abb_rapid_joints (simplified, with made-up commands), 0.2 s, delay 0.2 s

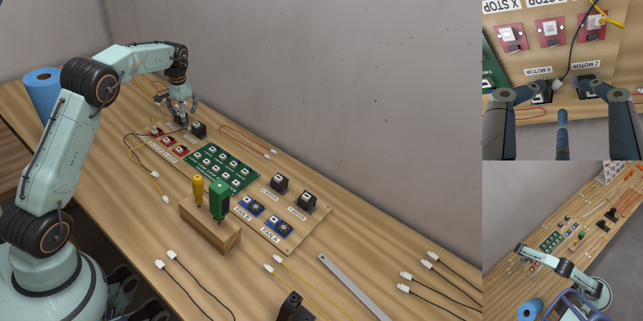R joints -18 28 69 -4 68 -34, 563 176 949, 8 2 -100, 60 80 7, 61, tips 0 -38 147, 34 19 147, -33 19 147. Torso joints 153. Base. Camera -56 -659 1679, 55 47 -69, 68 -73 4
MoveAbsJ [-17.9,27.7,69.0,-4.2,67.6,-34.0], v10, fine, tool0;
g_MoveTo 60.7;
Set_thumb [0.0,-38.1,146.6];
Set_index [33.5,19.3,146.6];
Set_middle [-33.1,19.1,146.6];
Set_torso [152.9];
Set_base [0.0,0.0,0.0];

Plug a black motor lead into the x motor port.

MoveAbsJ [-17.5,32.5,66.6,-3.3,69.7,-41.6], v100, fine, tool0;
g_MoveTo 60.6;
Set_thumb [0.0,-38.0,146.5];
Set_index [33.6,19.4,146.5];
Set_middle [-33.9,18.7,146.5];
Set_base [-0.1,0.0,0.0];
